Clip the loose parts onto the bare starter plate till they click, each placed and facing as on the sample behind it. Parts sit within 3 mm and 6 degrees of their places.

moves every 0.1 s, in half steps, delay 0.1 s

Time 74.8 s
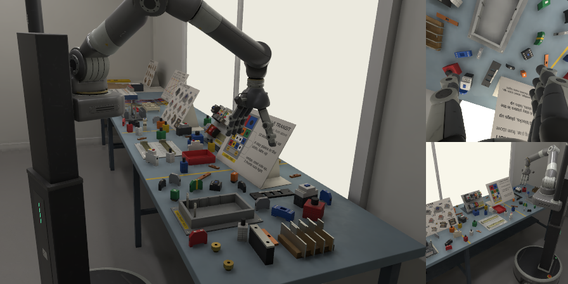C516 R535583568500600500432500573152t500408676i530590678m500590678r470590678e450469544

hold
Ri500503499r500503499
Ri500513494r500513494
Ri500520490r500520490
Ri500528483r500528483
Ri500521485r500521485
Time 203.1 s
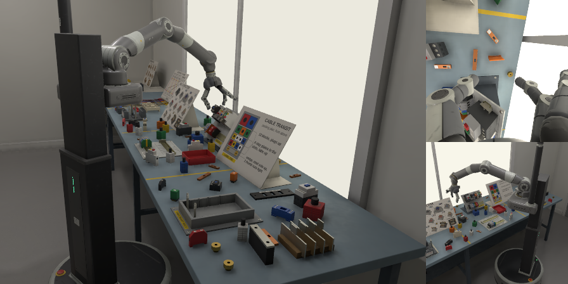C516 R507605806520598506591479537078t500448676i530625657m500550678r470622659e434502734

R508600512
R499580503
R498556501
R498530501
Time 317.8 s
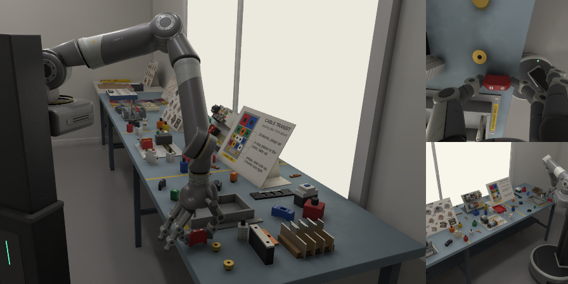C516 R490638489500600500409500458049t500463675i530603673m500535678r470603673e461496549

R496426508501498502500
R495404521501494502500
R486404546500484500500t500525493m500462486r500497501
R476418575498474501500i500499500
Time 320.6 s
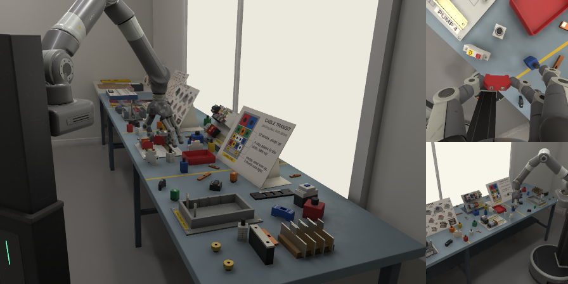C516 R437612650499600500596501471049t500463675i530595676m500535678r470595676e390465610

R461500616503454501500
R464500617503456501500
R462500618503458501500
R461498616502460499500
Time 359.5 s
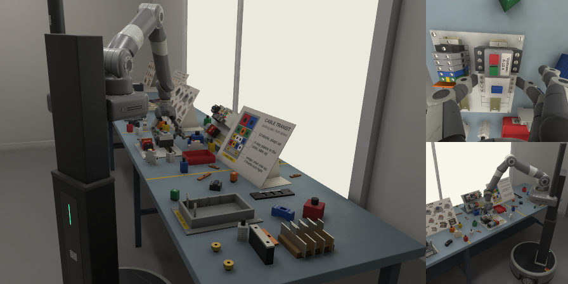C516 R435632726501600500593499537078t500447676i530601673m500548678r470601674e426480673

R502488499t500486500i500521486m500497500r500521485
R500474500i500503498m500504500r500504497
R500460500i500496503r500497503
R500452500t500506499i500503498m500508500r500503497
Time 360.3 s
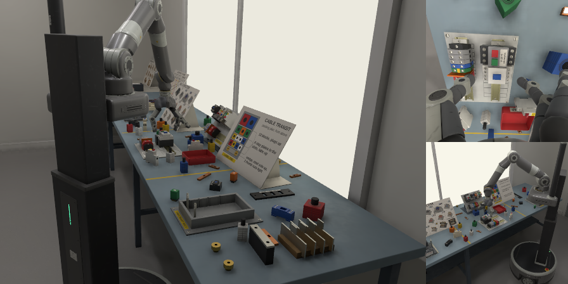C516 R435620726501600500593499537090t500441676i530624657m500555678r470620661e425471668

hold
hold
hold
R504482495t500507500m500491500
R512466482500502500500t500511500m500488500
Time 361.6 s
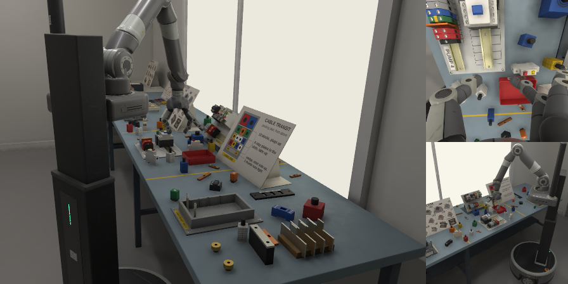C516 R459615691501600500597499524063t500455676i530620661m500541678r470623659e441457649

R569500399500514500500i500503497r500501499
R570500401498516501500i500503497
R574500403498516501500i500503497
R574500403500516500500i500503497r500502498
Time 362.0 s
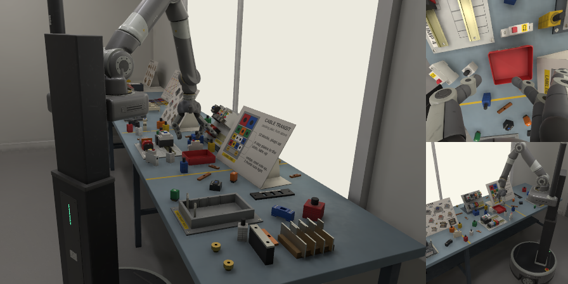C516 R477615666500600500599500511065t500455676i530619662m500543678r470623659e452455637

R573500402500516500500i500503497
R572500403500516500500i500503497
R567500399499514498500
R558500393499514498500
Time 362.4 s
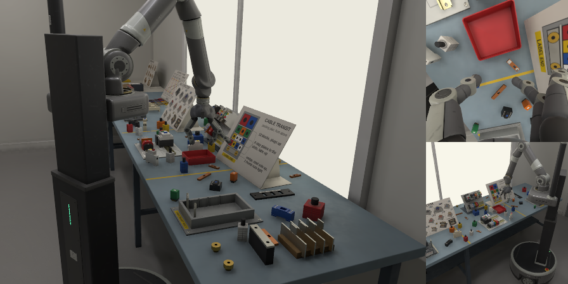C516 R493615643500600501600500499065t500455676i530616664m500543678r470623659e462454622

R545500389500514500500
R535500384500514500500i500506495
R525500381498514501500
R518502381498512501500
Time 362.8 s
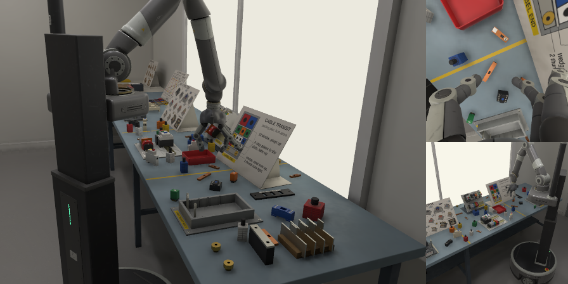C516 R500615621500600501599500490065t500455676i530617664m500543678r470623659e468454605

R515512383499510498500i500505496
R511526388499510498500i500505496
R507552418500508500500i500505496
R504574453500504500500i500504496
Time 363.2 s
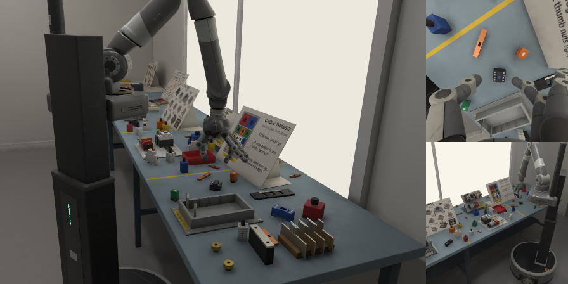C516 R503620596500600501598500482065t500455676i530621660m500543678r470623659e475458590

R502568482
R499548496
R498522501
hold
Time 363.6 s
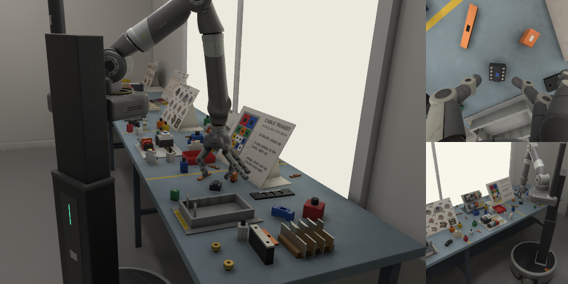C516 R504633592500600501598501481065t500455676i530624657m500543678r470623659e482467589

hold
hold
hold
R503520501
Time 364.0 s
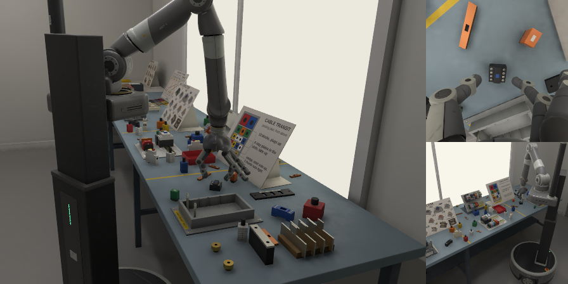C516 R504633592500600501598500481065t500455676i530624657m500543678r470623659e482467590

R504538502497502499500
R503542501
R501536502500500500500
R500520500
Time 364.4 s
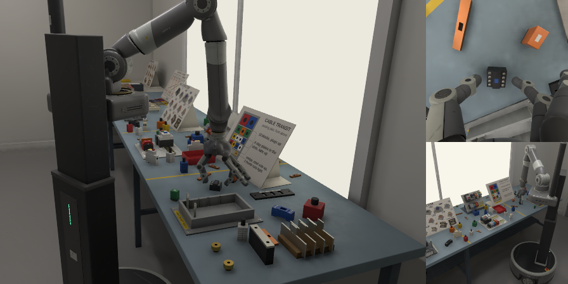C516 R504640592500600499598500480065t500455676i530625657m500543678r470623659e488475592

hold
hold
R498500501
hold
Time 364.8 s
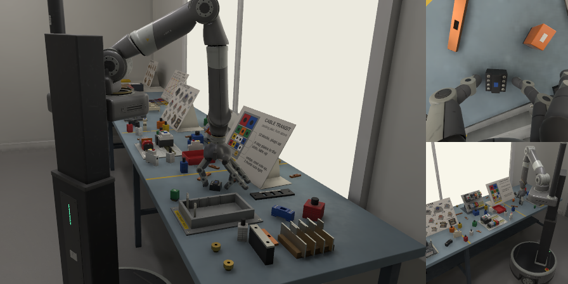C516 R504642592500600500598500480065t500455676i530625657m500543678r470623659e488475591

hold
hold
Rt500508500m500492500r500502498
Rt500512500m500488500
Rt500512500m500488500
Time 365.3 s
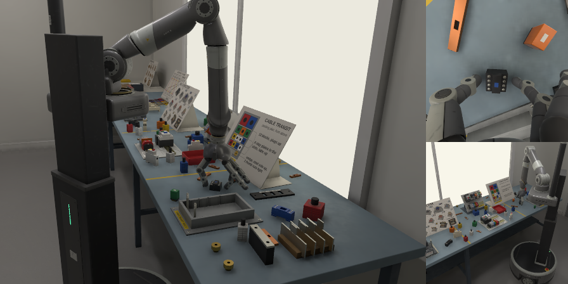C516 R504642592500600500598500480058t500458676i530625657m500539678r470623659e488475591

Rt500504500m500498500
Rt500510497i500497503m500485496r500501499
Rt500523492i500494505m500466487r500498502
Rt500535486i500493506m500450475r500495504
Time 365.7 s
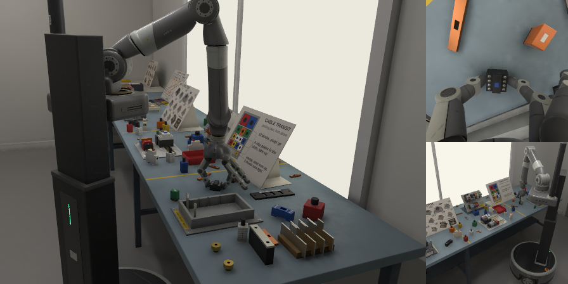C516 R504642592500600500598500480039t500467675i530623658m500529677r470621660e488475591

Rt500537484i500492506m500449472r500492506
Rt500536485i500492506r500492506
Rt500534486i500492506m500450474r500495504
Ri500492505m500451475
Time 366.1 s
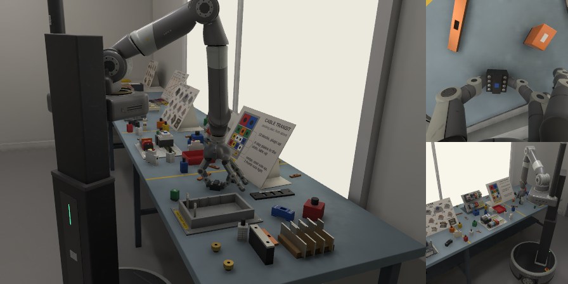C516 R504642592500600500598500480037t500468675i530614666m500528677r470609669e488475591

Rt500533487i500492505m500452476r500499500
Rt500532487i500492505m500453476
R500488500t500531488i500492505m500454477r500498501
R500468500i500492504r500494503
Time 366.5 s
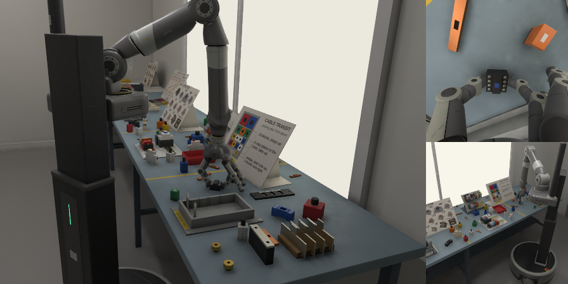C516 R504642592500600500598500480037t500468675i530604672m500528677r470607670e488475591

R499442506
R496416515500498500500i500496502r500494503
R495410542500496500500i500497501r500494503e438426518
R491424576500494500500e443442541
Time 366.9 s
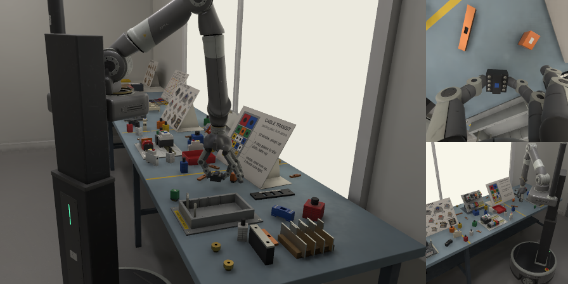C516 R504627595501600500598499481037t500468675i530597675m500528677r470601674e477460593

R488450600498490501500r500495502
R488478617498488501500
R481496622501488502500
R476500621501486502500
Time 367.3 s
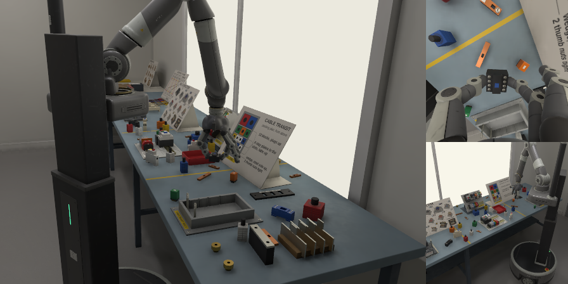C516 R501618621500600500599500490037t500468675i530595676m500528677r470595676e469456609

R465500616500486500500
R454500614500486500500
R443500609502484499500
R436500602502484499500
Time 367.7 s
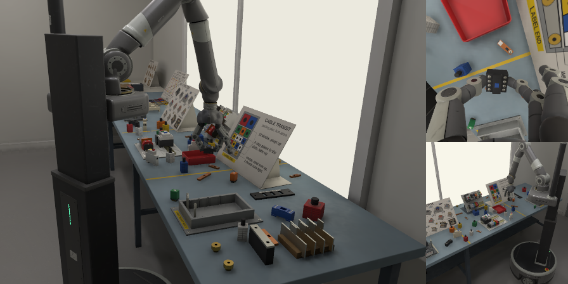C516 R493618644500600499600500499037t500468675i530595676m500528677r470595676e462456627

R430500599502484499500
R427500598500484500500
R426500597500484500500
R426500597501484502500
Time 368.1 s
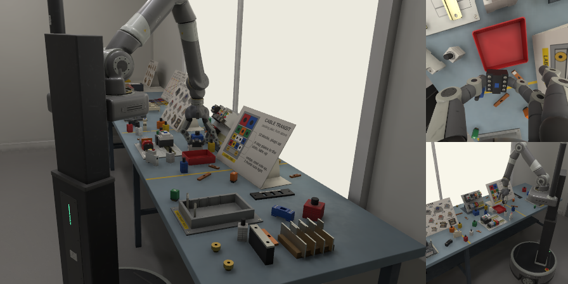C516 R475618669501600499599499513037t500468675i530595676m500528677r470595676e450457642

R428500597501484502500e455510548
R430500599502484499500e455514548
R431500601502486499500
R431500601500486500500
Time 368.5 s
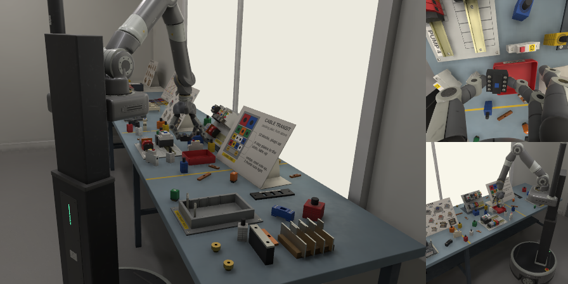C516 R461618688501600500597499524037t500468675i530595676m500528677r470595676e440460653

R432500602501486502500
R433500601503488501500
R436500597502490499500
R440500589500492500500
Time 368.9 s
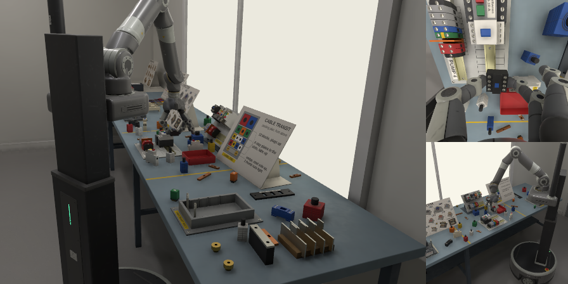C516 R445619711501600500594499533037t500468675i530595676m500528677r470595676e429466663

R450498573500494500500
R466500550503496501500
R483500528503498501500
R495498511
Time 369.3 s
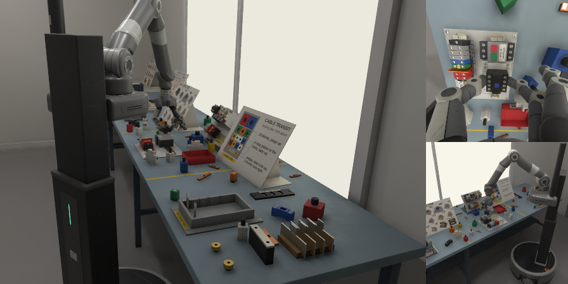C516 R436619725501600500593499537037t500468675i530595676m500528677r470595676e424470668

hold
hold
hold
R500500500
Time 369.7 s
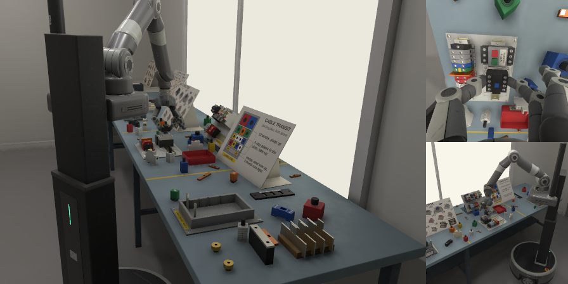C516 R435618726501600500593499537037t500468675i530595676m500528677r470595676e424470668

hold
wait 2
R500506500
R500512500
R500514500
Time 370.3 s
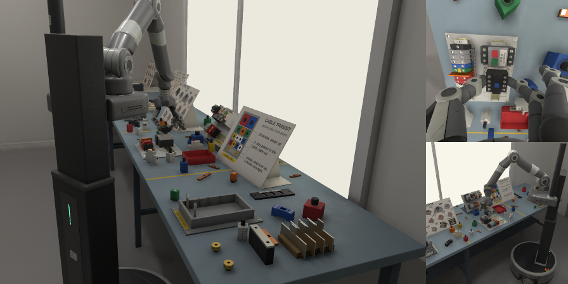C516 R435620726501600500593499537037t500468675i530595676m500528677r470595676e424471668

R502512499
R502512499
R500512500
R500516500
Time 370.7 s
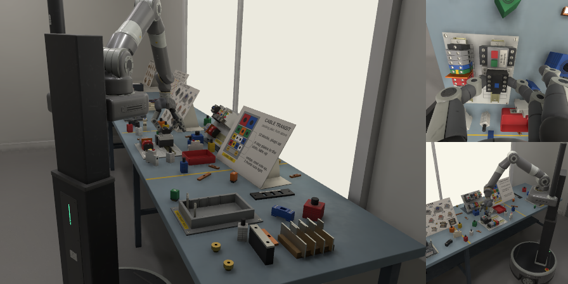C516 R435622726501600501593499537037t500468675i530595676m500528677r470595676e424472669

R500522500497500499500
R500528500
R500530500t500532487m500453476r500499500
Rt500533487m500451476
